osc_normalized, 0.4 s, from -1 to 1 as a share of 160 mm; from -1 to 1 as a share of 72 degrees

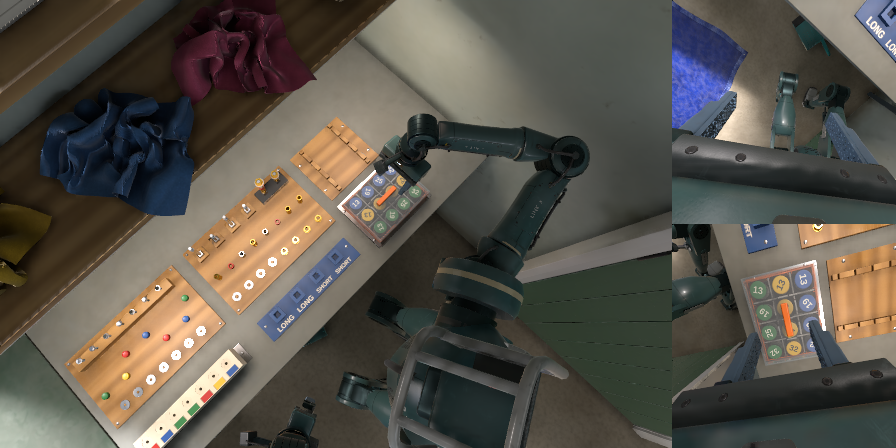R 297 -412 196, 10 23 -97, 92 -39 0, 60. L 288 199 230, 0 -1 -100, 0 -100 1, 110. Base. Camera 292 -33 1239, 9 -21 -97, -93 -38 0

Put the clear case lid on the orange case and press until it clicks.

[0.004, 0.005, 0.008, 0.000, 0.000, 0.000, -0.09, 0.000, 0.000, 0.000, 0.000, 0.000, 0.000, -1.00, 0.000, 0.000, 0.000]
